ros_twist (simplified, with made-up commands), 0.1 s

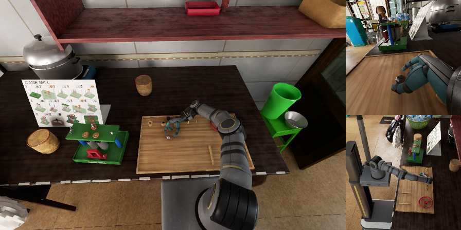R 469 136 785, -70 31 -64, 41 91 0, 30, tips 13 10 104, 13 69 105, 5 36 62. Base. Camera 15 153 1543, 61 -4 -79, -7 -100 0

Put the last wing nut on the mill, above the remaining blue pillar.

twist: {linear: {x: -0.009, y: 0.011, z: -0.010}, angular: {x: 0.00, y: 0.00, z: 0.00}}
gripper: {position: 0.030}
thumb: {thumb_x: 0.000, thumb_y: 0.000, thumb_z: 0.000}
index: {index_x: 0.000, index_y: 0.000, index_z: 0.000}
middle: {middle_x: 0.000, middle_y: 0.000, middle_z: 0.000}
cmd_vel: {linear: {x: 0.000, y: 0.000}, angular: {z: 0.00}}
